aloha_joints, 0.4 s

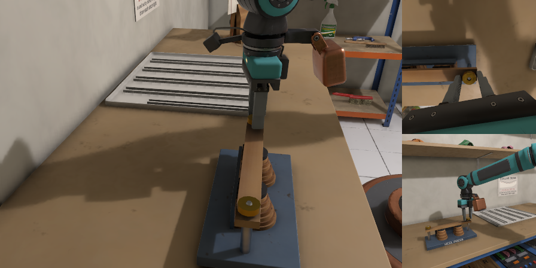R joints -32 4 100 0 75 -161, 601 333 909, 0 0 -100, 22 -97 0, 36. Camera 589 957 1213, 16 -86 -48, -98 -18 1
[-0.552, 0.074, 1.751, 0.000, 1.310, -2.814, 0.33]

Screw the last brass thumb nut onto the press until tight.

[-0.552, 0.073, 1.753, -0.002, 1.310, -2.310, 0.19]
